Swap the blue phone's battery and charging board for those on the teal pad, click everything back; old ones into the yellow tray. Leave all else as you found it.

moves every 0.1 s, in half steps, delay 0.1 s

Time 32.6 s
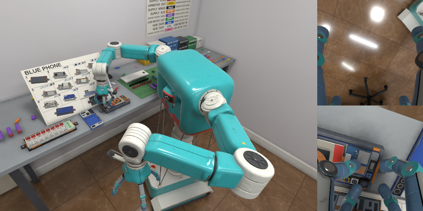C538 R430670464499600499402499478037t500474623i525500623m500525623r475500623e435618536 L489645327499600500464500593126t500573623i573500623m500427623r427500623e560602314

R519496521500536500500
R518496519500538500500e505492522
R518498519499538498500
R518498519499536498500
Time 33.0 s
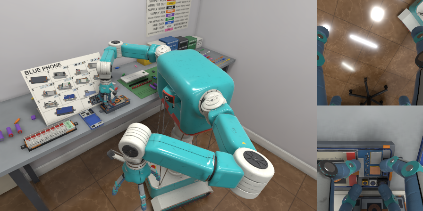C538 R433670468499600500400499502038t500474623i526500623m500526623r475500623e436618540 L489645327499600500464500593126t500573623i573500623m500427623r427500623e560602314

R519498521500536500500
R516496520500538500500
R518496519500538500500
R519498521500538500500
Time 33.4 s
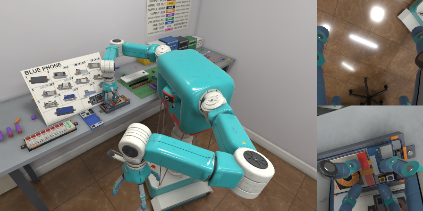C538 R437670472499600500406499533038t500474623i526500623m500526623r475500623e437617545 L489645327499600500464500593126t500573623i573500623m500427623r427500623e560602314

R519498521499536498500
R516498520499536498500
R515498519500534500500
R515498516500530500500
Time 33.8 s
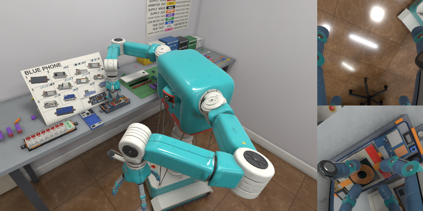C538 R441670477499600499419500558038t500474623i526500623m500526623r475500623e438617549 L489645327499600500464500593126t500573623i573500623m500427623r427500623e560602314

R513498513500524500500
R509502508500516500500
R505504506500510500500
hold
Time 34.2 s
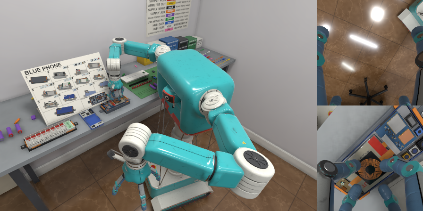C538 R443670479499600500431500572038t500474623i526500623m500526623r475500623e439617552 L489645327499600500464500593126t500573623i573500623m500427623r427500623e560602314

hold
hold
R500504500502500499500
R499510498
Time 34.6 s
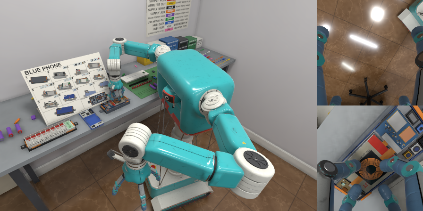C538 R443671480499600500432500573038t500474623i526500623m500526623r475500623e440617552 L489645327499600500464500593126t500573623i573500623m500427623r427500623e560602314

R499512498
R500510497499500498500
R502508499
R501506502
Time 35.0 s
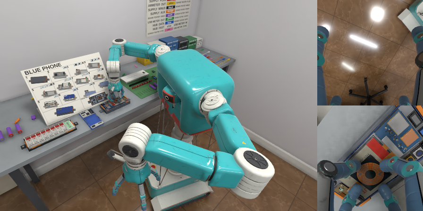C538 R443674479501600500432500573038t500474623i526500623m500526623r475500623e439619551 L489645327499600500464500593126t500573623i573500623m500427623r427500623e560602314

R501504502
R501504502
R500508500
R500510500t500505499i496500500m500496500r503500500
Rt500506499m500495500
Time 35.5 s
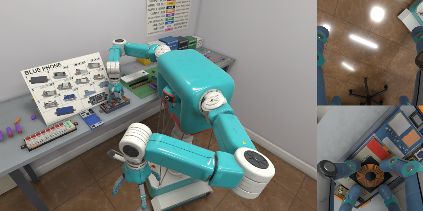C538 R443674479500600500432500573038t500474623i526500623m500526623r475500623e439619551 L489645327499600500464500593126t500573623i573500623m500427623r427500623e560602314

R501510502
Rt500505500i495500500m500495500r504500500
Ri495500500m500494500
Rt500499501i495500500
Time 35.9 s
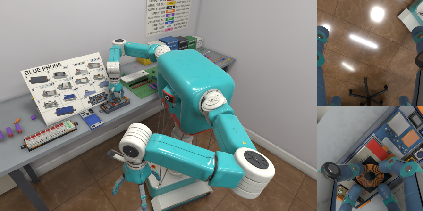C538 R443674479500600500432500573030t500480623i524500623m500524624r475500623e439619551 L489645327499600500464500593126t500573623i573500623m500427623r427500623e560602314

Rt500501500i497500500m500496499r500500501
Rt500504498i495500498m500493497r504500498
R503510500500498497500
R503508500502494499500
R503506500500488500500
R503506500499486498500
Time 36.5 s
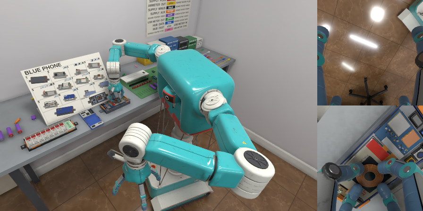C538 R443674479500600500431500572029t500480623i522500623m500523623r476500622e439619551 L489645327499600500464500593126t500573623i573500623m500427623r427500623e560602314

R501506502500486497500
R503504500502488499500
R503502500
R504500502
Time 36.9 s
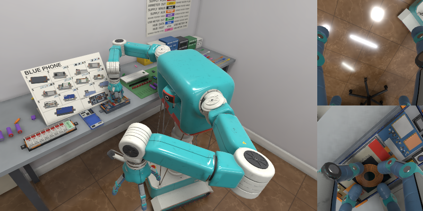C538 R443674479500600500426500567029t500480623i522500623m500523623r475500622e439619551 L489645327499600500464500593126t500573623i573500623m500427623r427500623e560602314

R504496502
R503492500
R501486502
R503482500e500486503
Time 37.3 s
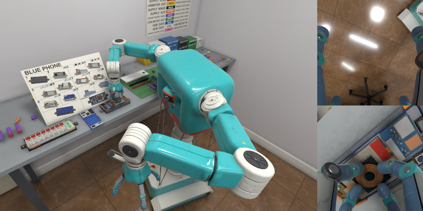C538 R443674479500600501425500566029t500480623i522500623m500523623r475500622e439619551 L489645327499600500464500593126t500573623i573500623m500427623r427500623e560602314

R503480500e500484503
hold
R500494500
hold
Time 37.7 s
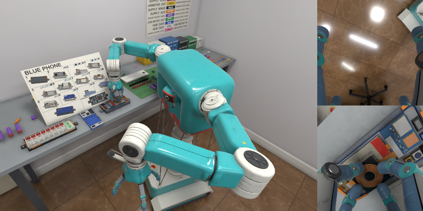C538 R443671479500600501425500566029t500480623i522500623m500523623r475500622e439617551 L489645327499600500464500593126t500573623i573500623m500427623r427500623e560602314

hold
R504484505
R506470513500498500500
R515468542498494501500
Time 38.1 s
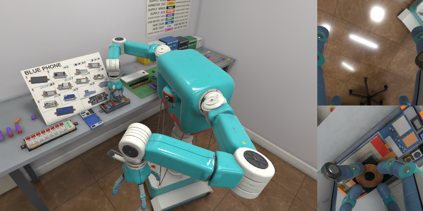C538 R443670480501600501425500566029t500480623i522500623m500523623r475500622e439616551 L489645327499600500464500593126t500573623i573500623m500427623r427500623e560602314

R522476572498488501500
R518486596500484500500
R507494605502484499500
R495498609500484500500
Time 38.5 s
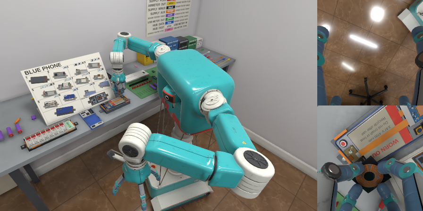C538 R446665491500600500421500561029t500480623i522500623m500523623r475500622e447610565 L489645327499600500464500593126t500573623i573500623m500427623r427500623e560602314

R485498609500482500500
R482498609500482500500
R480498609500484500500
R480498609502484499500
